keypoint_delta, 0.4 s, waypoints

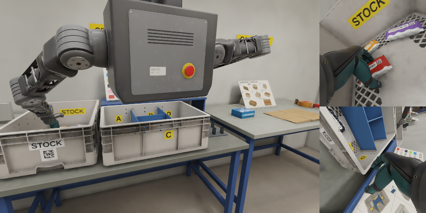R 196 204 1214, -1 76 65, -91 27 -33, 70, tips 15 4 125, 24 89 125, 6 90 126, -10 40 66. L -688 462 1004, 0 100 0, 40 0 -92, 78, tips 15 -1 124, 21 -94 125, 4 -94 125, -13 -94 122. Base. Camera 497, 0 25 97, 100 -1 0

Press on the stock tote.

R500500500t500500500i500501501m500500500r500500500 L500504499495500510504499491t500492500i500508500m500507501r500505500 B500500500
